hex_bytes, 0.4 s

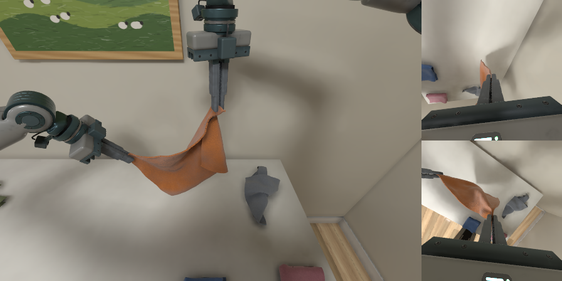R 18 199 402, 0 100 0, 92 0 40, 5. L -275 390 399, 39 85 34, -38 -19 91, 3. Base. Head 0 38. Camera 1513, 0 62 79, 100 0 0

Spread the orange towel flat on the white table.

7897D49E57F67FD4BEFFF8EB7E47738DC93F902FFF800800800800800
